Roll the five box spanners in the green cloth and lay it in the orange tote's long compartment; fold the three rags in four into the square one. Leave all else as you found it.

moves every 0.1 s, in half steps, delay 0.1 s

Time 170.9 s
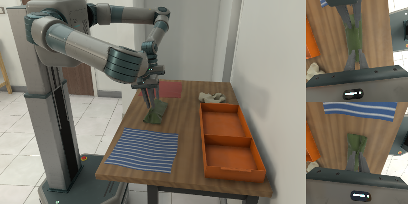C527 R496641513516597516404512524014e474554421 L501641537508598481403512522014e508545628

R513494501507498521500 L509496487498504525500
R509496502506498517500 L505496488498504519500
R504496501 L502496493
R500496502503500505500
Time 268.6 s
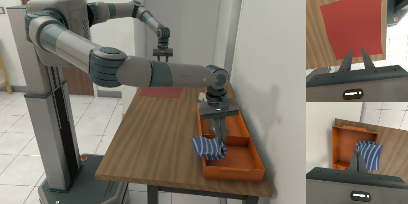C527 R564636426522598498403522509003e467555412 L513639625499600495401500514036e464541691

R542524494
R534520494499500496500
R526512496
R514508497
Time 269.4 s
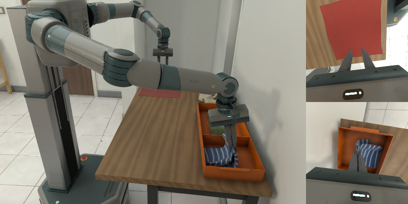C527 R572641425524597497403524509003e472558420 L513639625499600495401500514036e464542691

hold
R494488501
R488478501499502502500
R482460502499502504500
R476448502
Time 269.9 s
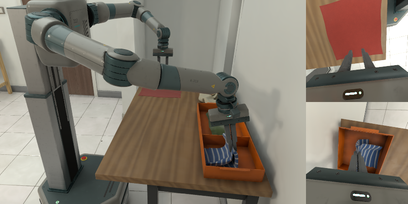C527 R572639425524597497403524510003e472556419 L513639625499600495401500514036e464542691

R472436503501500506500
R468428504502500508500
R464426504502500510500
R460426505502500510500e492454483
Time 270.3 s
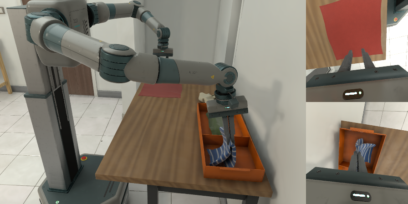C527 R568630426521598497403521510003e469551415 L513639625499600495401500514036e464542691

R456428506502500510500e490458482
R450432506500500510500e485460479
R444436507502500510500e480468476
R440440508500498510500e476472475
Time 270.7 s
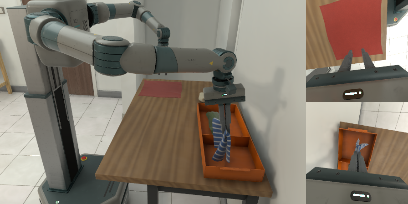C527 R561619427516599498402516510003e466544410 L513639625499600495401500514036e464542691

R436446509502500510500e475470473
R430454508502500510500e473476472
R426466509502500510500
R422474508502500510500
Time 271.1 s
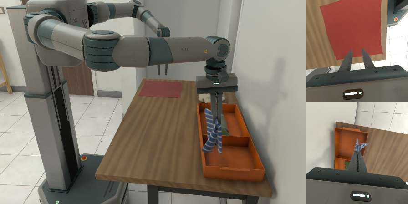C527 R552611428512599498401512510003e461540404 L513639625499600495401500514036e464542691

R418486511502498510500
R416496512502500510500
R418510511500500510500
R424526510500500510500
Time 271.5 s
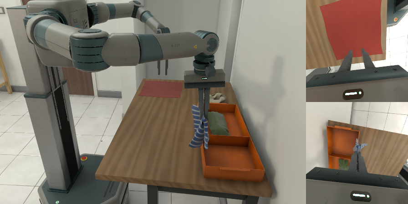C527 R540609430507600499401507510003e454539399 L513639625499600495401500514036e464542691

R438544509502500510500
R452558507502500510500e486522491
R466566506e500524500
R477566506501500506500
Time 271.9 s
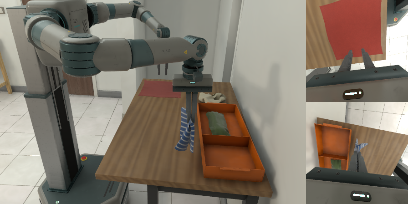C527 R530616431502600500401502511003e451542396 L513639625499600495401500514036e464541691

R484556504
R488542503
R492526502500500502500
hold
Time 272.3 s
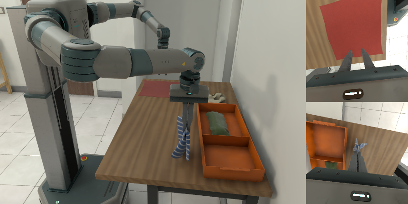C527 R528625432500600500401500511003e450546396 L513639625499600495401500514036e464541691

hold
hold
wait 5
R504500499
R512502497500498500500
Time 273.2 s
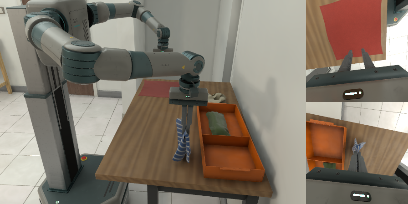C527 R528626432500600500401500511003e451546397 L513639625499600495401500514036e464541691

R522506497
R532508495
R539512493500500498500
R545514491
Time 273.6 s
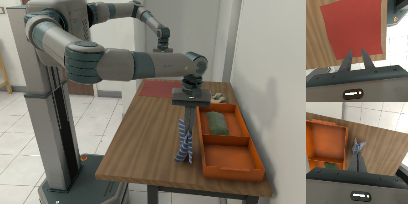C527 R532627431499600500400499510003e454547399 L513639625499600495401500514036e464541691

R548516493
R550516492
R550516492
R548518493
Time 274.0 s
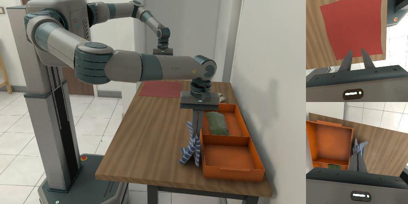C527 R539630430500600500400500510003e460549404 L513639625499600495401500514036e464541691

R548522493
R546526493
R543528492
R543528492
